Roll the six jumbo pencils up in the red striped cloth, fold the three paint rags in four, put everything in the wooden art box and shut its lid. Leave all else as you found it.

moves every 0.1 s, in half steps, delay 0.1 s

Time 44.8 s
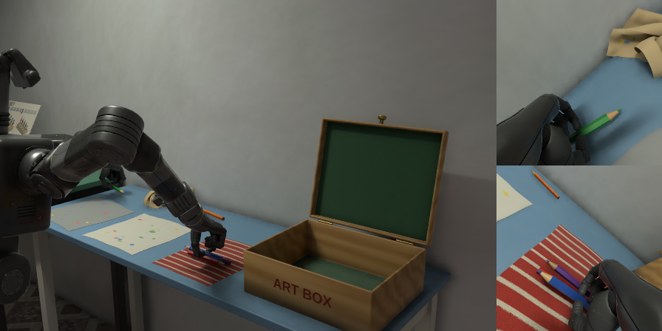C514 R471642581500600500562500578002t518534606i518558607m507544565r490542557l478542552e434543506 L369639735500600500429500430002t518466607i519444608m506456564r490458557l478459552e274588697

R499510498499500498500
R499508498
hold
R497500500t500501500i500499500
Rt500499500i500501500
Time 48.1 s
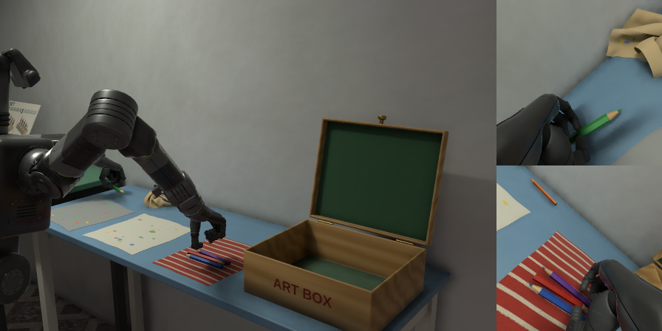C514 R471635582500600500562500578014t517526606i517568608m506543574r490540566l479539560e431535509 L369639735501600500429500430002t518466607i519444608m506456564r490458557l478459552e274588697

R498494575
R495492585502506499500
R496494586502506499500
R498492585500506500500
R498494585500504500500
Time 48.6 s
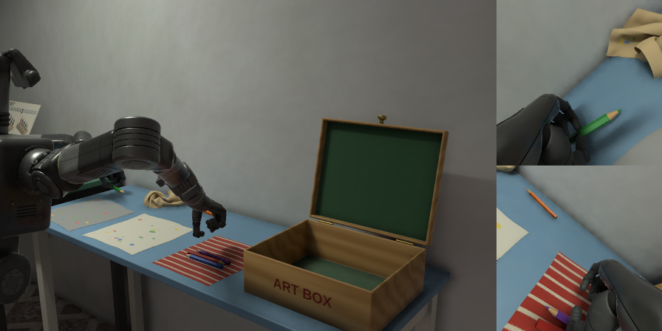C514 R470634602500600500566500575014t517526606i517568608m506543574r490540566l479539560e443548512 L369639735500600500429500430002t518466607i519444608m506456564r490458557l478459552e274588697

R497492584502504499500
R497492584502506499500
R497492584500506500500
R498494585500506500500
R498494585500506500500
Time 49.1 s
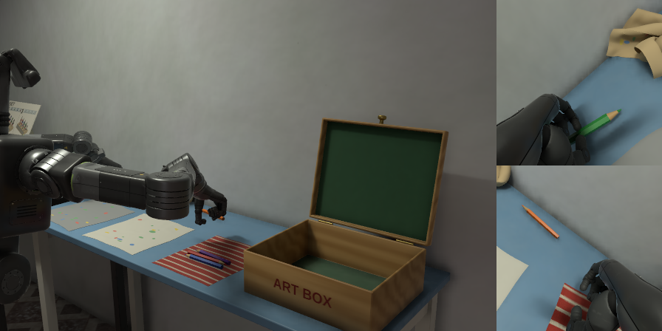C514 R470633625499600500569500572014t517526606i517568608m506543574r490540566l479539560e457588528 L369639735500600500429500430002t518466607i519444608m506456564r490458557l478459552e274588697

R495494585
R494494586500504497500
R495494585500506497500
R495492585
R497492584500506500500
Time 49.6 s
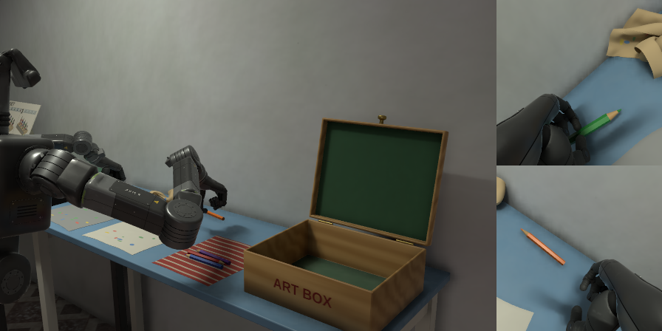C514 R469632647500600500572500569014t517526606i517568608m506543574r490540566l479539560e458608554 L369639735500600500429500430002t518466607i519444608m506456564r490458557l478459552e274587697

R495492585500506500500
R497494584502506499500
R497500581502504499500
R497506578502504499500
R496518564
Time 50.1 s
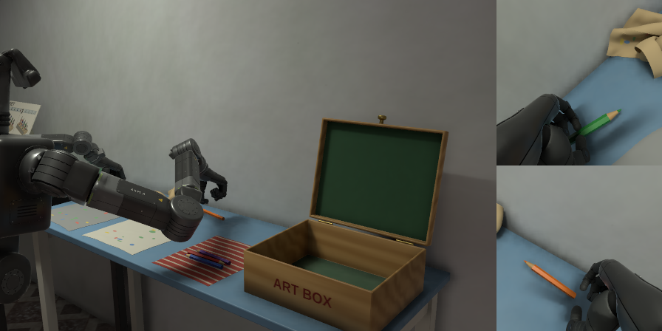C514 R469632666499600500575500566014t517526606i517568608m506543574r490540566l479539560e455612573 L369639735500600500429500430002t518466607i519444608m506456564r490458557l478459552e274587697

R497530548e486506541
R497532532
R496524521
R497514510
hold
